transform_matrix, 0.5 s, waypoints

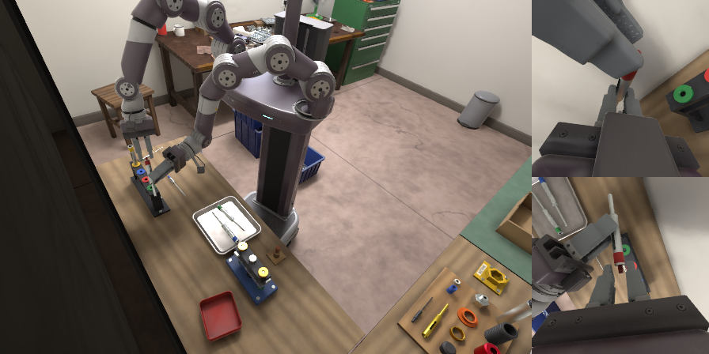R 505 -178 996, 14 23 -96, 87 -50 1, 22. L 533 -111 953, 98 -1 -19, -18 -32 -93, 16. Base. Camera 884 521 1625, -62 -36 -70, -57 81 9
right matrix: 0.479 0.867 0.138 0.505 0.837 -0.499 0.226 -0.178 0.265 0.007 -0.964 0.996; gripper: 0.022
left matrix: 0.053 -0.184 0.982 0.533 -0.947 -0.322 -0.009 -0.111 0.318 -0.929 -0.191 0.953; gripper: 0.016
base: 0.000 0.000 0.000

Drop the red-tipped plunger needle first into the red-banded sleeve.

right matrix: 0.368 0.917 0.150 0.484 0.908 -0.390 0.154 -0.217 0.200 0.080 -0.977 1.022; gripper: 0.037
left matrix: 0.070 -0.229 0.971 0.517 -0.915 -0.403 -0.029 -0.123 0.398 -0.886 -0.238 0.955; gripper: 0.000
